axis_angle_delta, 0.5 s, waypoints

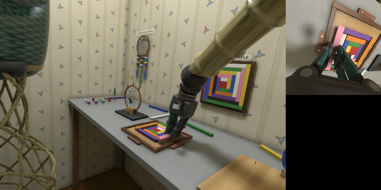R 465 -427 46, 8 24 -97, 30 92 26, 15. Camera -91 -620 289, 83 52 -18, 54 -84 8

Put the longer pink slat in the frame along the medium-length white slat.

position: 0.0 0.4 -0.9; gripper: 0.0
